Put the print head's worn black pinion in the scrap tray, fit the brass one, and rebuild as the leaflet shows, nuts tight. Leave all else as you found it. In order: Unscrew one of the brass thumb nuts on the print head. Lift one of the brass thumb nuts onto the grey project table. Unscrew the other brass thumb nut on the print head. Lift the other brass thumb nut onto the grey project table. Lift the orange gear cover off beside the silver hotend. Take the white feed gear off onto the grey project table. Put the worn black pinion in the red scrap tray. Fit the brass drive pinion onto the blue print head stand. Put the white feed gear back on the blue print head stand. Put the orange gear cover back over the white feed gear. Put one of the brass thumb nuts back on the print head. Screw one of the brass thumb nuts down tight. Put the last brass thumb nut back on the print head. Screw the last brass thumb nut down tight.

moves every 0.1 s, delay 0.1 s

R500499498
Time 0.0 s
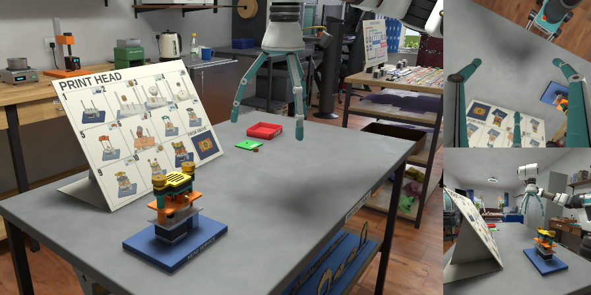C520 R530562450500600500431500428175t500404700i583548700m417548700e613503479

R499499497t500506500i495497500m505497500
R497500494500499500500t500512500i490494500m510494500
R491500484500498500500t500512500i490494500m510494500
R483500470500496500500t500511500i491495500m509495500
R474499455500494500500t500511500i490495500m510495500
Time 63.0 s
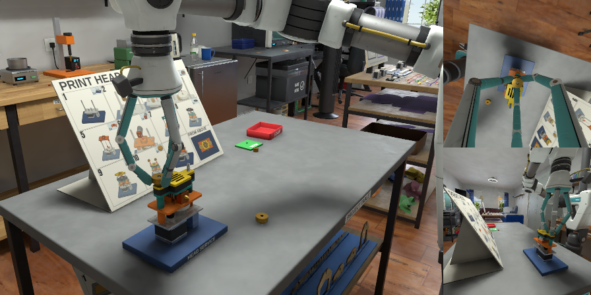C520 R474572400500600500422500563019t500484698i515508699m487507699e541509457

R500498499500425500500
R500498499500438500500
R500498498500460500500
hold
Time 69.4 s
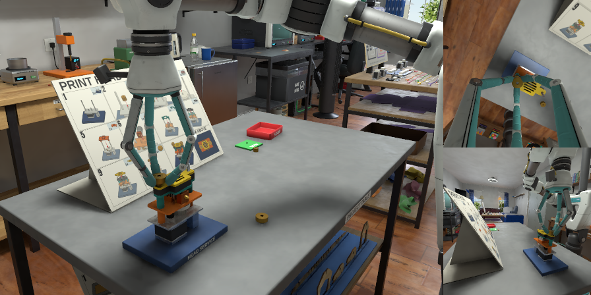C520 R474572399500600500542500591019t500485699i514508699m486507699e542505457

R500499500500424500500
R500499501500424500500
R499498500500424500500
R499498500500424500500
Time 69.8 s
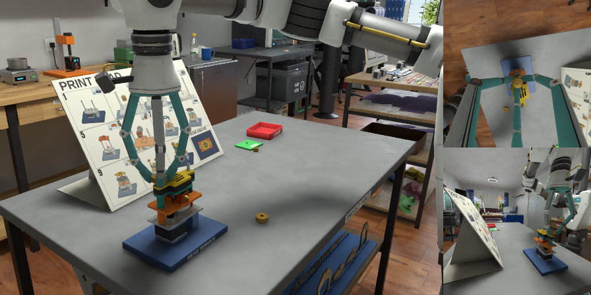C520 R474572399500600500457500590019t500485699i515508699m486507699e541508457

R499499500500424500500
R499499499500425500500
R499499499500425500500
R499498499500438500500
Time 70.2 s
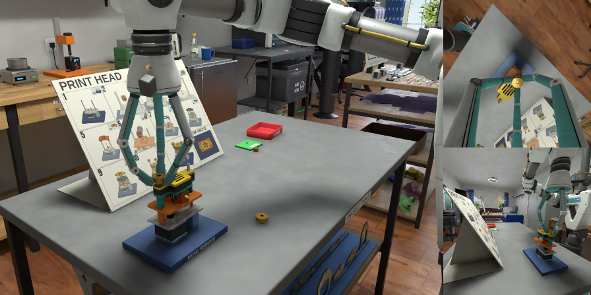C520 R474572400500600500403500524019t500485699i515508699m487508699e541511457

R500499498500461500500i478489491m521491491
R500499498500482500500
hold
hold
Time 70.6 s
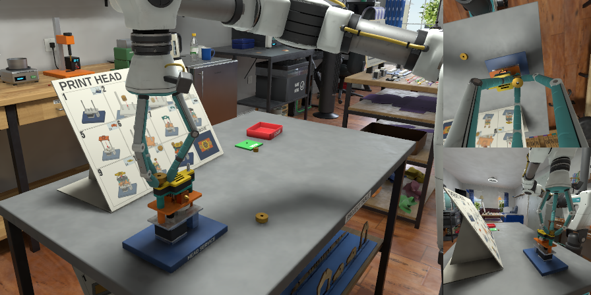C520 R474572400500600500402500479019t500485699i515508699m487508699e540511457

hold
R500499498500501501500t500511496i483491493m516493494
R500499498500506501500t500504499i494497498m506498498
R500499498500526500500t500499500i501500500m500501500e502494500
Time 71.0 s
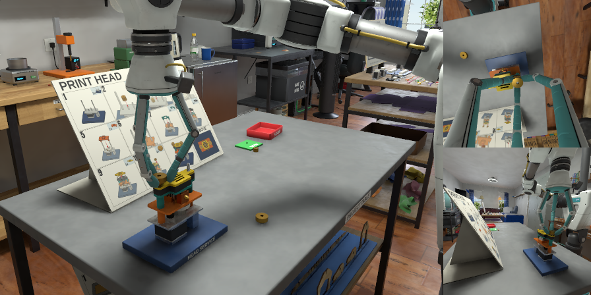C520 R474572400500600500402500480020t500484699i515508699m487508699e541511458

R500499498500549500500t500499500i501501500m499501500
R500499498500566500500t500499500i501502500m498500500
R500499498500573500500t500498500i501502500m498500500
R500499500500575500500t500497500i503502500m497501500
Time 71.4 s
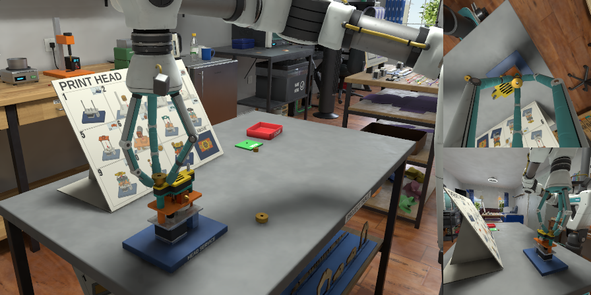C520 R474572400500600500410500543025t500482699i517510699m484509700e541508457

R500499499500576500500i502501500
R500499499500576500500m497502500
R500499499500575500500t500499500m498501500
R500499499500575501500t500499500
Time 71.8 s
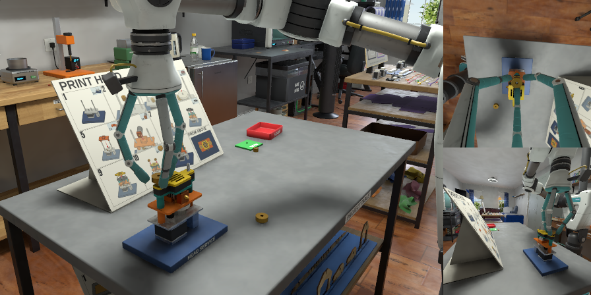C520 R474572400500600500476500597030t500479699i519511699m481511700e542506457

R501499499500575501500t500499500
R501499499500576500500
R501499499500576500500
R500499499500576500500
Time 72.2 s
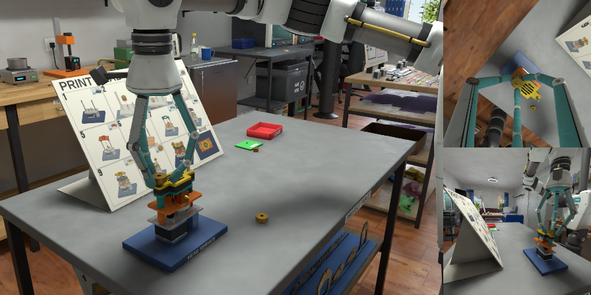C520 R474572400500600500560500580031t500478699i519511699m481511700e542504457

R501500499500575500500
R501500499500575500500
R500499499500575500500e503487496
R500499499500576500500
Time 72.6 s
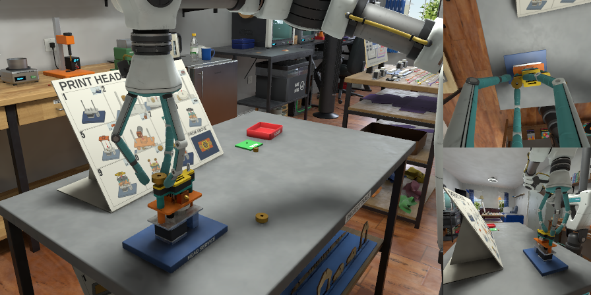C520 R474572400500600500600500505031t500478699i519511699m481511700e543500456

R501499498500576500500
R501499498500576500500
R501499499500575500500
R501499499500575500500
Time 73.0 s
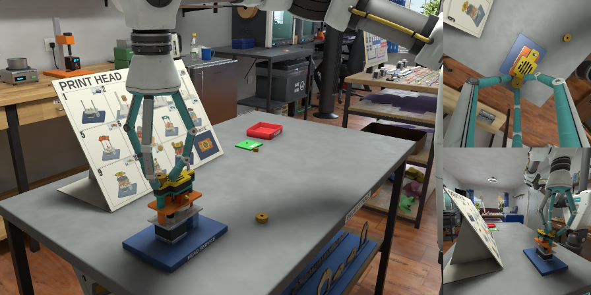C520 R474572400500600500567500426031t500478699i519511699m481511700e544496454

R501499499500575500500
R500499499500576500500
R500499499500572500500
R500499499500551500500
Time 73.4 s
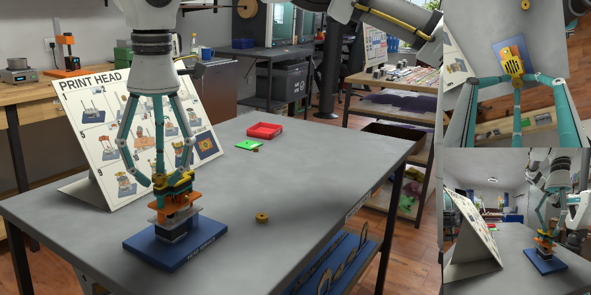C520 R474572400500600500487500401031t500478699i519511699m481511700e546491452

R501499499500527500500
hold
hold
hold
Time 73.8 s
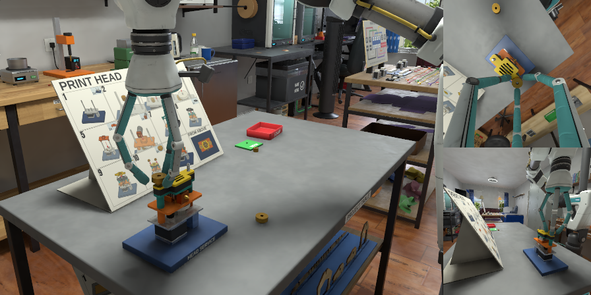C520 R474572400500600500464500407031t500478699i519511699m481511700e546490452

hold
Rt500505500i496498500m504497500
hold
Rt500505500i496498500m505497500
Rt500505500i499500500m505497500
Rt500501500i499499500m502499500
Rt500506498i491495497m509495497
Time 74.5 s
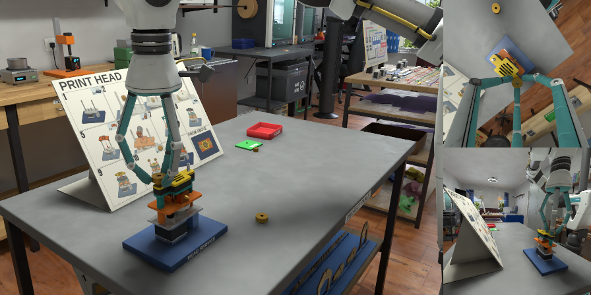C520 R474572400500600500464500407021t500484699i516509699m486508700e546490452

Rt500512495i482490493m516490493
Rt500516494i478488491m521488490
R500499499500487500500
R500499499500464500500i480488492m520488491
R500499499500442500500
R500499499501430500500i481487492
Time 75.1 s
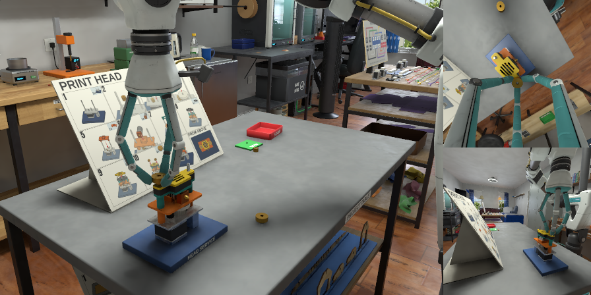C520 R474572400500600500486500401019t500485699i514509699m487508699e545492453

R501499499501426500500
R501499499501425500500
R501499499500424500500
R500499499500424500500
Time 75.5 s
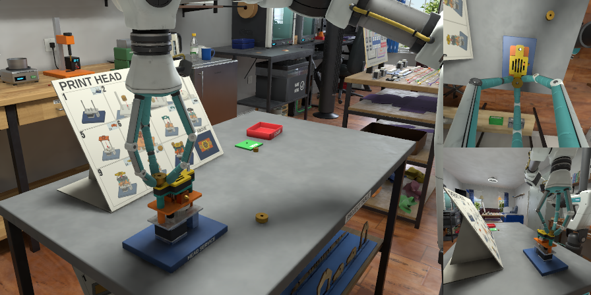C520 R474572400500600500566500425019t500485699i514509699m486508699e544497455

R500499499500424500500
R500499499500424500500
R501499499500424500500
R501499499500424500500
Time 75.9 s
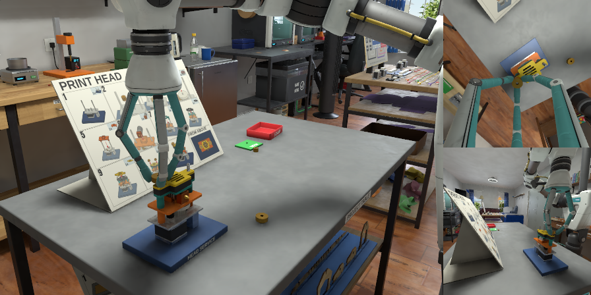C520 R474572400500600500600500503019t500485699i514509699m486508699e543501456

R501499499501424500500e498507501
R501499499501424500500
R501499499500424500500
R501499499500424500500
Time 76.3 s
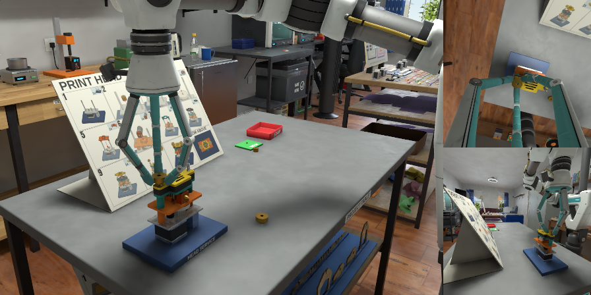C520 R474572399500600501561500579019t500485699i514508699m485507699e542504456

R501499500500425500500i482488492m522490491
R501498500500424500500
R501499500500424500500
R501499500500424500500
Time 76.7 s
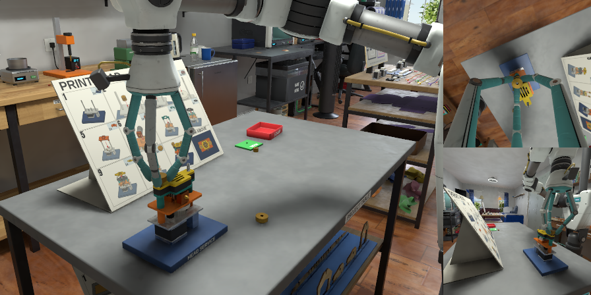C520 R474572399500600500477500597019t500484699i515507699m486508699e541507457

R501499500501425500500
R500499500501425500500
R500499500501424500500
R500499500500424500500i480491492m520488492
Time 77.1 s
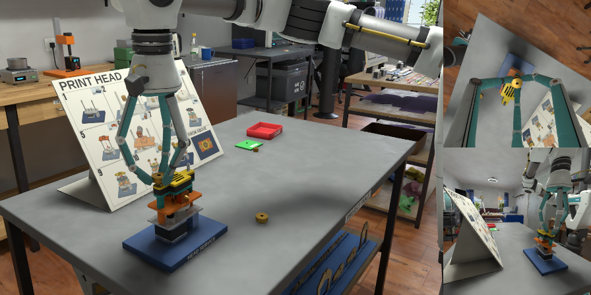C520 R474572400500600500411500545019t500485699i515506699m487508699e541509457

R500497499500437500500
R500496499500461500500
R500495499
hold
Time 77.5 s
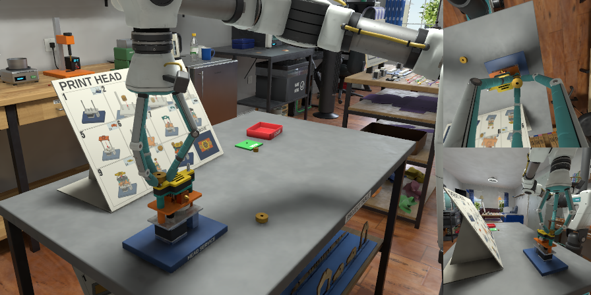C520 R474571400500600500402500481019t500485699i515508699m486508699e541511458

hold
hold
hold
R501494499
R501489499
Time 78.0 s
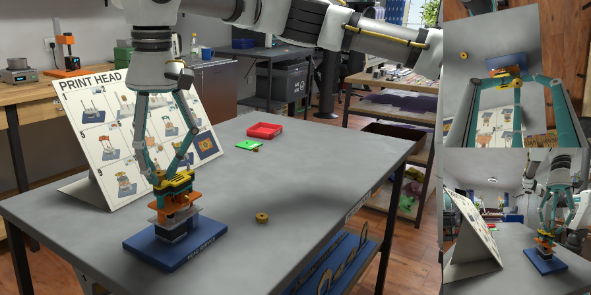C520 R474571400500600500402500479019t500485699i515508699m486508699e541510457

R503481497500504500500
R505477494500511500500
R511481487500526500500
R518490480500541500500t500514495i480490492m521487491
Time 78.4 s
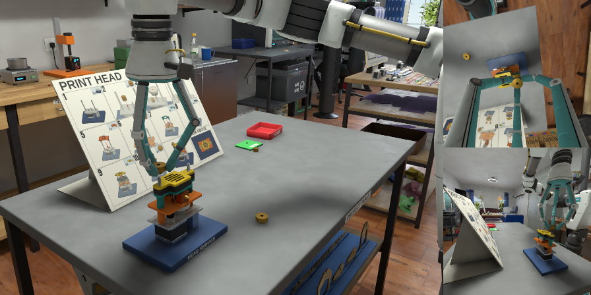C520 R475565399499600500401499486019t500485698i515508699m486508699e541507456

R523502474500555500500
R526512471500563500500e500495499
R528526469500567500500e498500498
R528539469500568500500e498506499
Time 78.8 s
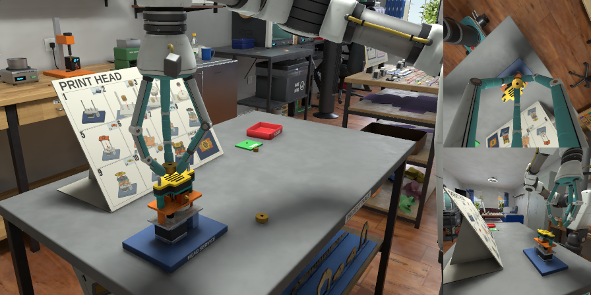C520 R482566391499600501412499547019t500485698i514508699m486508699e541505456

R528554469499569500500e495515499
R527563470499568500500e493518496
R527567471499564500500
R524565473499557500500
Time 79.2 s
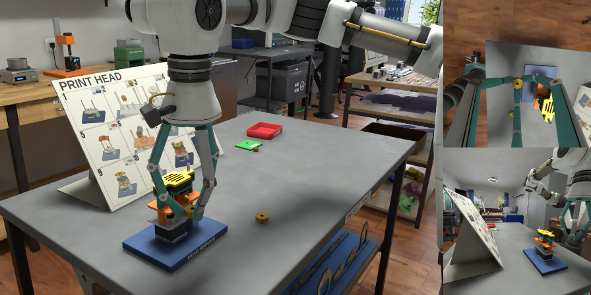C520 R491584381500600501471499596019t500485698i514508699m486508699e539509454

R518556480499542500500
R511543488500527500500
R506527494500513500500
R502515498500506500500
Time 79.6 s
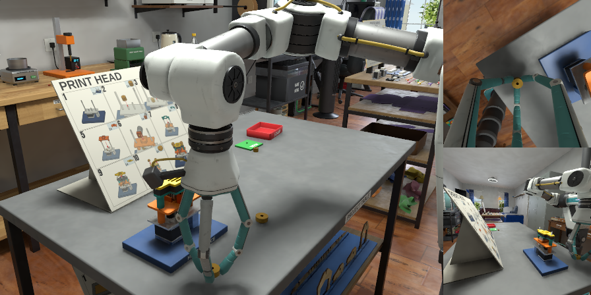C520 R497603374500600501518499598019t500485698i514508699m485508699e537515451

hold
hold
Ri479491492m521488491
hold
